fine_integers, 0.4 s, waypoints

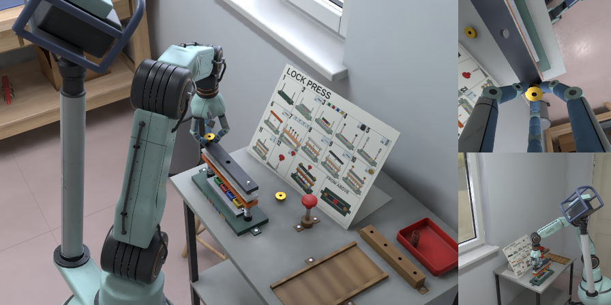R 339 257 967, 1 0 -100, -50 86 0, 23, tips 0 -19 146, 16 9 146, -18 11 146. Base. Camera -353 -783 1990, 45 61 -65, 81 -59 0
33874,25720,96725,-8195,30278,-50,2290,0,-1938,14565,1597,871,14607,-1772,1084,14599,0,0,0

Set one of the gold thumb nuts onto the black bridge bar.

33896,25851,96639,6981,30621,41,827,0,-1001,14185,296,364,14006,-488,261,13999,-4,2,0
